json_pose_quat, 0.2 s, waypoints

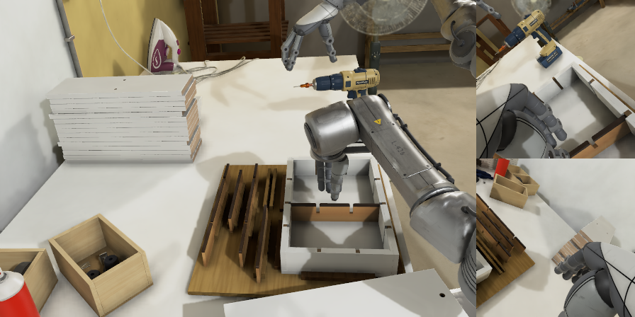R 463 -371 269, 0 0 -100, 100 0 0, 104, tips 9 -10 133, 25 112 135, 7 113 135, -11 113 131. L 516 -21 103, 0 0 -100, 28 96 0, 10, tips 16 -37 135, 25 -63 136, 6 -62 135, -11 -63 132. Base. Camera 790 760 676, -8 -86 -51, -99 15 -9
{"right": {"position": [0.463, -0.371, 0.269], "rotation": [0.001, -0.707, -0.707, 0.000], "gripper": 0.104, "thumb": [0.009, -0.010, 0.133], "index": [0.025, 0.112, 0.135], "middle": [0.007, 0.113, 0.135], "ring": [-0.011, 0.113, 0.131]}, "left": {"position": [0.516, -0.021, 0.103], "rotation": [0.000, 0.143, 0.990, -0.002], "gripper": 0.010, "thumb": [0.016, -0.037, 0.135], "index": [0.025, -0.063, 0.136], "middle": [0.006, -0.062, 0.135], "ring": [-0.011, -0.063, 0.132]}, "base": [0.000, 0.000, 0.000]}

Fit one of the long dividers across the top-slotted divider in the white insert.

{"left": {"position": [0.542, -0.030, 0.111], "rotation": [-0.001, 0.061, 0.998, 0.000], "index": [0.024, -0.063, 0.135], "ring": [-0.011, -0.064, 0.132]}}
